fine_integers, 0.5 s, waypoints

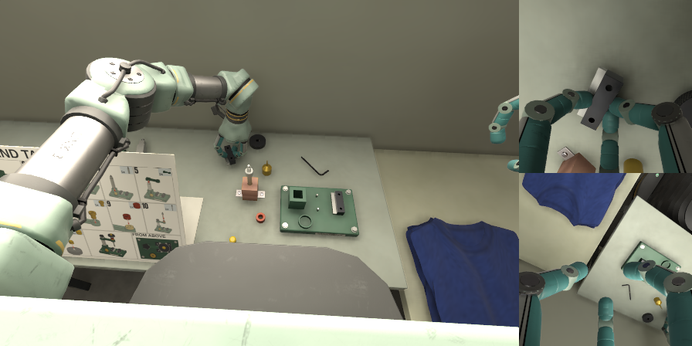R 360 -393 350, 0 0 -100, 0 100 0, 45, tips 0 -31 147, 26 15 146, -26 15 146. L 578 114 32, -7 15 -99, 98 -20 -10, 13, tips 0 13 143, 21 -11 146, -7 3 143. Base. Head 3 56. Camera 98 1 647, 55 3 -83, 5 -100 0
36007,-39251,35004,-3,-31384,-20,4495,0,-3051,14668,2625,1545,14632,-2624,1545,14632,57840,11353,3178,-23081,-18758,-602,1321,0,1251,14309,2095,-1140,14641,-690,281,14314,0,0,0,525,9784

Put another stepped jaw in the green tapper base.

35947,-39258,35027,-5,-31402,-4,4546,0,-3075,14674,2651,1573,14642,-2650,1574,14641,56407,4671,12457,-28080,-11188,371,0,0,432,13891,19,161,13540,1010,281,13414,1,5,0,525,9782
